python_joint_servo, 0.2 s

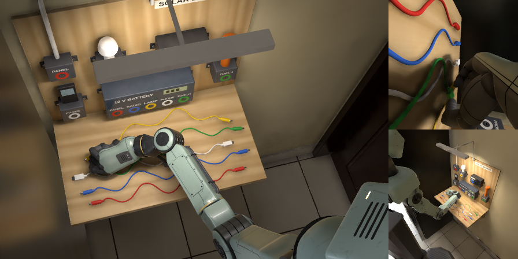R joints 9 19 67 58 -61 -138, 737 59 916, 76 7 -64, -7 100 3, 16, tips 22 31 128, 23 82 130, 8 52 90, -13 48 79. Torso joints 789. Base. Camera 134 317 2405, 29 -32 -90, -64 -76 7
arm.servo_j([0.158, 0.340, 1.167, 1.014, -1.061, -2.415])
arm.gripper.move(0.016)
arm.move_thumb(0.022, 0.031, 0.128)
arm.move_index(0.023, 0.082, 0.130)
arm.move_middle(0.008, 0.052, 0.090)
arm.move_ring(-0.013, 0.048, 0.079)
torso.move(0.789)
base.move(0.000, 0.000, 0.000)

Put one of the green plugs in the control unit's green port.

arm.servo_j([0.159, 0.345, 1.139, 1.025, -1.052, -2.439])
arm.gripper.move(0.017)
arm.move_index(0.023, 0.081, 0.131)
arm.move_ring(-0.013, 0.048, 0.080)
